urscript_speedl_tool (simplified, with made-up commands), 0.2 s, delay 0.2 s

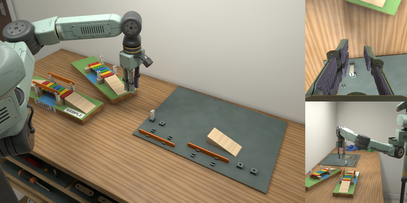R -63 571 872, -1 100 1, 60 0 80, 28. Base. Camera 693, 1 60 80, 100 -2 0

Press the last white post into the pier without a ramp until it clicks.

speedl(in_tool([-0.174, -0.035, 0.059, 0.00, 0.00, -0.16]), a=5)
rq_move(195)
set_base([0.000, 0.000, 0.00])
